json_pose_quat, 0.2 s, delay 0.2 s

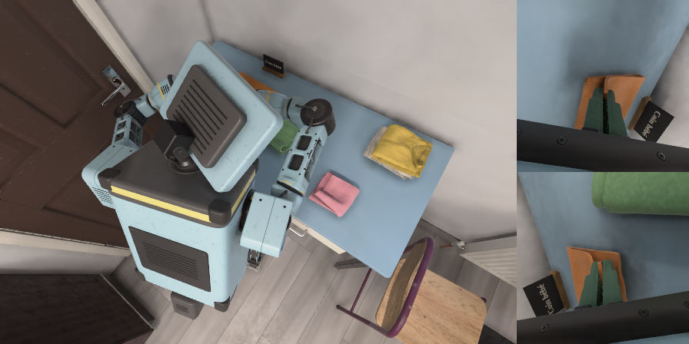R 585 -70 848, 59 -28 -76, -74 18 -65, 3. L 656 153 850, 61 -24 -75, 73 -20 65, 3. Base. Camera -52 -324 1746, 34 21 -92, 30 -95 -10
{"right": {"position": [0.585, -0.070, 0.848], "rotation": [0.162, -0.562, 0.750, -0.309], "gripper": 0.003}, "left": {"position": [0.656, 0.153, 0.850], "rotation": [0.298, 0.754, 0.556, 0.184], "gripper": 0.003}, "base": [0.000, 0.000, 0.000]}

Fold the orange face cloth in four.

{"right": {"position": [0.584, -0.069, 0.849], "gripper": 0.005}, "left": {"position": [0.657, 0.153, 0.851], "rotation": [0.298, 0.754, 0.556, 0.185], "gripper": 0.005}}
